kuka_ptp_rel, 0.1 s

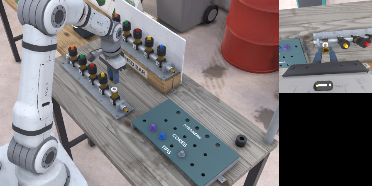R joints -28 18 116 1 46 23, 461 211 152, 0 0 -100, -7 100 1, 23. Torso joints 517. Base. Camera -29 -668 1048, 41 59 -70, 82 -58 -1

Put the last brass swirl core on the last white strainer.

PTP_REL {A1 -0.06, A2 0.98, A3 0.36, A4 0.00, A5 -1.30, A6 0.05}
GRIP(0.4)
